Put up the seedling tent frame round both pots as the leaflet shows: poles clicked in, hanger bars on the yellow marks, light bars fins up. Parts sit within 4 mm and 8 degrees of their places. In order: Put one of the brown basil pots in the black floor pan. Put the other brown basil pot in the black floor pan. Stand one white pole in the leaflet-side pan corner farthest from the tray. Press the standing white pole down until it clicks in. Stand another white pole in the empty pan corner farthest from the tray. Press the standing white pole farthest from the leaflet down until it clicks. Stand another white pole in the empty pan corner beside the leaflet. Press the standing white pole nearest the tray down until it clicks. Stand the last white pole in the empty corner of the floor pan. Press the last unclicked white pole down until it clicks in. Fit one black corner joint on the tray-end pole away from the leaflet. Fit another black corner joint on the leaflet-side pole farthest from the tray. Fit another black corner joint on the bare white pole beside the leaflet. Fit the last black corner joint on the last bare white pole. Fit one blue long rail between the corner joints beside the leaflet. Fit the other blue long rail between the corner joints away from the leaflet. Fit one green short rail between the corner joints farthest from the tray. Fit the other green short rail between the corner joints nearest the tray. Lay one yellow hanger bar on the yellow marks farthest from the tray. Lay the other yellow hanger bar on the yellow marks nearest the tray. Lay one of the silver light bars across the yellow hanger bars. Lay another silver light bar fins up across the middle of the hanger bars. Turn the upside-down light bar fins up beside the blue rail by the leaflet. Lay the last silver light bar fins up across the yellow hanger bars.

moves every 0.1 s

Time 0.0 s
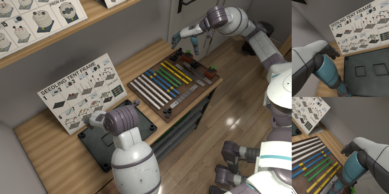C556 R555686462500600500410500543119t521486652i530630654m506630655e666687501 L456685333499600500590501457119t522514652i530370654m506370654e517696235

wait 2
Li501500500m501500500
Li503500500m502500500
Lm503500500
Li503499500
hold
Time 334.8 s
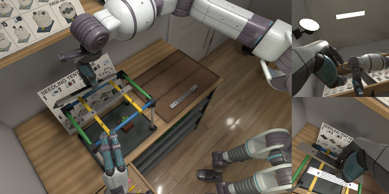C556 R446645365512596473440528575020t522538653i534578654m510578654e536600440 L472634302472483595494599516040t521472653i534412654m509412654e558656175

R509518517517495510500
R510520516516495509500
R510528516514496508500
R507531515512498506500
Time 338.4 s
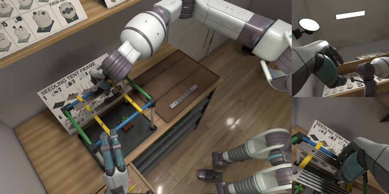C556 R450669376498600500433499574024t522535653i534580654m510580655e540607446 L472634302472483595494599516040t521472653i534412654m509412654e558656175

Rt500494500i500508500m500507500
Ri500506500
Ri500502500m499502499
Rt500499500m499500499
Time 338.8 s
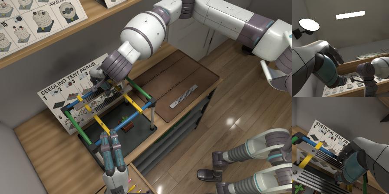C556 R450669376498600500433499574036t522530653i534586654m509586654e540607446 L472634302472483595494599516040t521472653i534412654m509412654e558656175

Rm499499500
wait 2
R500495500
R500489500e501492500
R500480500e501488500
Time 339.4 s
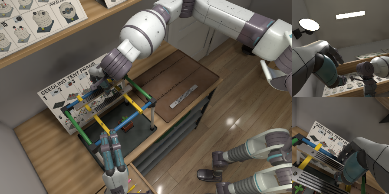C556 R450666376498600500433499574036t522530653i534586654m509586655e540605447 L472634302472483595494599516040t521472653i534412654m509412654e558656175

R500475500e501487500
R500479500
R500485500
R500492500
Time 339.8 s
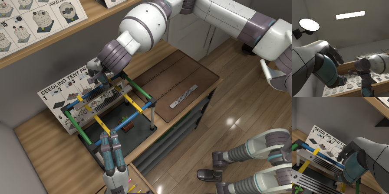C556 R450658376498600500433499574036t522530653i534586654m509586655e541601447 L472634302472483595494599516040t521472653i534412654m509412654e558656175

hold
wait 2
Rt499499501i499502501m500499500
Rt499490502i497513503m499489493
Rt499475503i495527503m498474473
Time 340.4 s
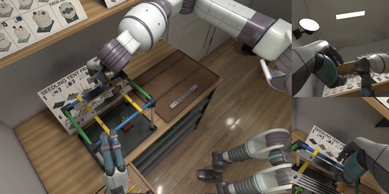C556 R450658376498600500433499574039t521527654i533590656m508583653e541601446 L472634302472483595494599516040t521472653i534412654m509412654e558656175

Rt501467500i492534499m499471454
Rt501467497i494531496m502483452
Rt501478496i493518495m502495469
Rt500488497i495508497m500498487
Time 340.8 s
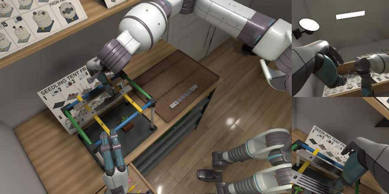C556 R450658376498600500433499574081t522491653i525627654m508556601e541601446 L472634302472483595494599516040t521472653i534412654m509412654e558656175

Rm500498492
hold
Rm500500496
R501497500t500509502i500490502
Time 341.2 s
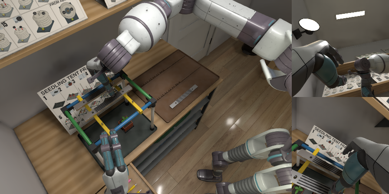C556 R450658376498600500433499574085t522486652i522629653m508554593e541601446 L472634302472483595494599516040t521472653i534412654m509412654e558656175

R502491499t500512502i500486502
R506481501500498500500t500515501i500484501
R511470507500494500500t500512500i500487500
R517468516500489500500t499510500i499489500e525486524
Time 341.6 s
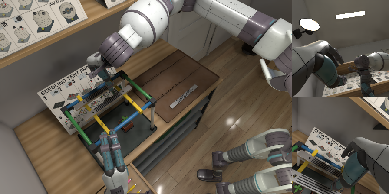C556 R451653376498600500431499573064t522500654i522613654m508554593e543599449 L472634302472483595495599516040t521472653i534412654m509412654e558656175

R521474526499485500500t500510500i500490496e535490533
R523486530499482500500t500509498i501489490
R522496528499481500500t501510491i503490484
R520502524500481500500t502511485i503491485
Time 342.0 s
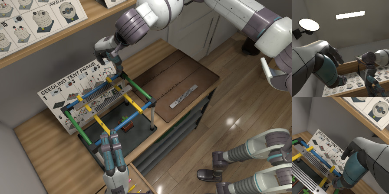C556 R461643388498600499415498552041t522514651i523597645m508554593e559597463 L472634303472483595494599516040t521472653i534412654m509412654e558656175

R519505521500481500500t502510482i502491490
R520507519499481500500t501507487i501494496
R522509519499481500500t500506493
R523511518499481500500t500504498i501496500e541509523
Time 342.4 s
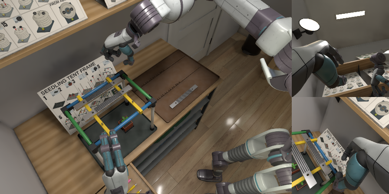C556 R470646396497600499404498527026t524525633i525588635m508554593e575602475 L472634302472483595494599516040t521472653i534412654m509412654e558656175

R523513517499481500500i500497500
R522515515499482500500
R521515514499482500500t500503500i500499500
R521516513499481500500t500501500i500498500
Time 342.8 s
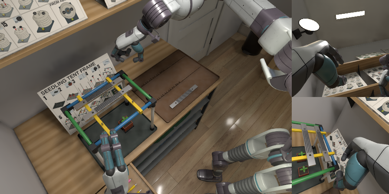C556 R479652403497600499400497500022t524528633i525585635m508554593e592607483 L472634302472483595494599516040t521472653i534412654m509412654e558656175

R522517512499481500500t500507499i501493498m500500497
R523517512499481500500t500502500i500501500m500501500
R522518511499481500500t500503499i500498499m500500499
R522518510500481500500t500499500i499504501m500500502
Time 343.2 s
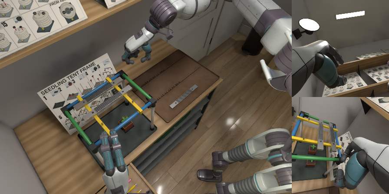C556 R487658407497600498403496476016t524532633i526583634m508555592e606611487 L472634302472483595494599516040t521472653i534412654m509412654e558656175

R522519509500481499500
R521519509499481499500t500499501
R521520509499481500500
R522521508499481500500
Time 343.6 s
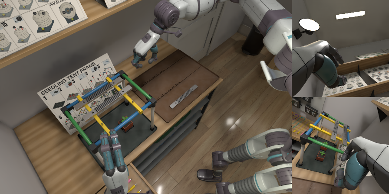C556 R497667412497600497415496447018t524531633i525585635m508554593e616614489 L472634302472483595494599516040t521472653i534412654m509412654e558656175

R522520507500481499500
R521520507500481499500
R521521506500481500500
R521521506499481500500
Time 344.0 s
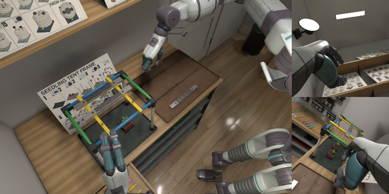C556 R506676415497600497433496426018t524531633i525585635m508554593e623615490 L472634302472483595494599516040t521472653i534412654m509412654e558656175

R521521505499481499500
R521521506500481499500
R521522505500481500500
R521521504500481500500
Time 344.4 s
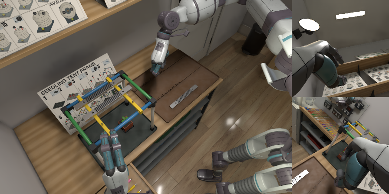C556 R515685417498600496456496410018t524531633i525585635m508554593e626616490 L472634302472483595494599516040t521472653i534412654m509412654e558656175

R521521504500481499500
R520521504500481499500
R520522503500481500500
R520522503500481500500
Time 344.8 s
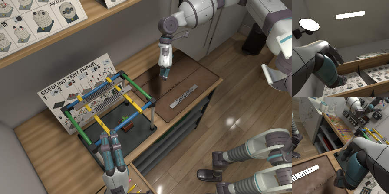C556 R524694418498600496482496402018t524531633i525585635m508554593e626617490 L472634302472483595494599516040t521472653i534412654m509412654e558656175

R520522503500481499500
R520522502500481499500
R520522502500481500500
R520522502500481500500
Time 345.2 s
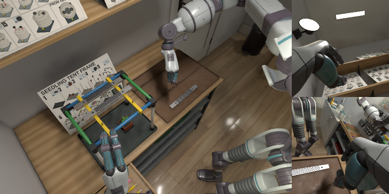C556 R533703419499600496510496401018t524531633i525585635m508554593e624619490 L472634302472483595494599516040t521472653i534412654m509412654e558656175

R520522502501481500500e489501499
R519523501501481500500
R518522501500482500500
R520524501500482499500
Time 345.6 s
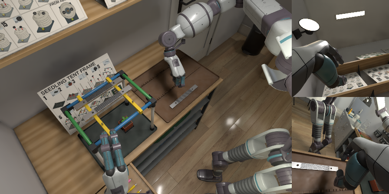C556 R540712420500600496534497406018t524531633i525585635m508554593e620620489 L472634302472483595494599516040t521472653i534412654m509412654e558656175

R520524501500481499500
R522527500500481500500
R525533500501482500500
R526537500501485500500
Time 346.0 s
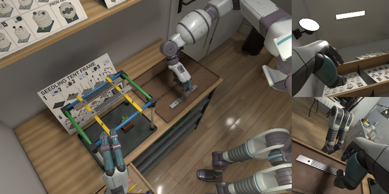C556 R550725420501600496560497420018t524531633i525585635m508554593e616622489 L472634302472483595494599516040t521472653i534412654m509412654e558656175

R522538499500490500500
R514533499500495500500
R506524500e490503498
R502514500
